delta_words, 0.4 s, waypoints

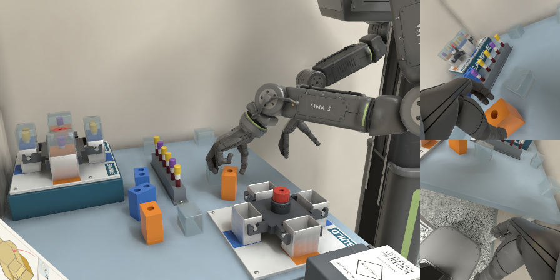R 272 449 1083, 38 90 -22, -92 39 0, 81, tips 13 -10 103, 18 89 104, 3 90 105, -11 90 102, -24 88 86. L 43 396 835, 0 100 1, 99 0 -17, 49, tips 12 -8 105, 20 -70 106, 5 -70 105, -8 -34 55, -18 -33 50. Base. Camera 1287, 0 36 93, 100 0 0

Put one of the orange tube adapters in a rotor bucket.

R right 0t500500500 L down 6 close 5t500497500i500503499m500502499r500500500l500500500
